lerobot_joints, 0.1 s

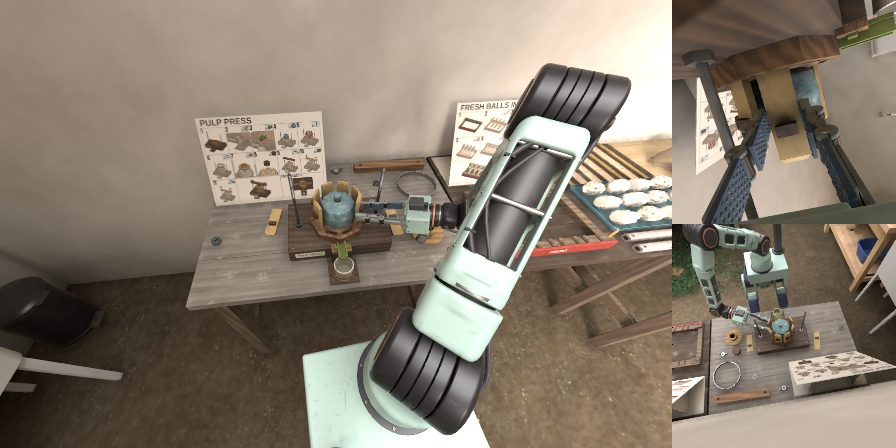R joints 45 49 1 115 69 82 15, 454 -53 132, 44 87 -21, -89 45 0, 35. Torso joints 338. Base. Camera -5 121 668, 62 -12 -78, -19 -98 0
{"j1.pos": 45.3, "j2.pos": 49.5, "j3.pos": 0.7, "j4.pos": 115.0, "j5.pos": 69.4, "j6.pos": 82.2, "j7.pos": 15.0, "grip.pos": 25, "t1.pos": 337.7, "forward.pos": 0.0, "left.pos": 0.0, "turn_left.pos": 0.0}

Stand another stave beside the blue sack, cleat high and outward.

{"j1.pos": 45.3, "j2.pos": 51.1, "j3.pos": 0.7, "j4.pos": 114.4, "j5.pos": 69.5, "j6.pos": 81.8, "j7.pos": 14.0, "grip.pos": 20, "t1.pos": 337.7, "forward.pos": 0.0, "left.pos": 0.0, "turn_left.pos": 0.0}
